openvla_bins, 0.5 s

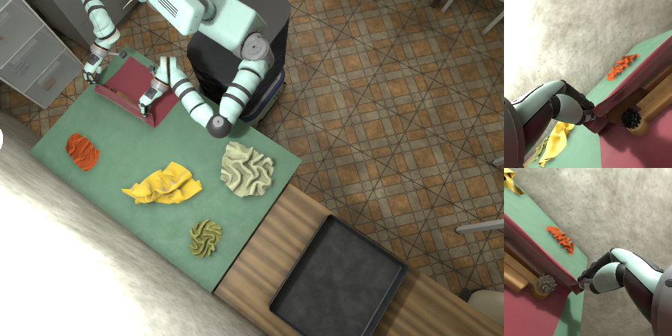R -620 -336 1309, -24 58 78, -52 61 -60, 0, tips 12 33 105, 18 38 104, 3 40 106. L -411 -211 1279, -28 61 75, 50 -57 65, 0, tips 10 -35 104, 18 -40 105, 2 -42 108. Base. Camera 1245, -1 -25 -97

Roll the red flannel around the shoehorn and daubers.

140 114 136 140 126 93 0 128 128 128 128 128 128 128 128 128 136 118 134 128 132 147 0 128 128 128 128 128 128 128 128 128 128 128 128
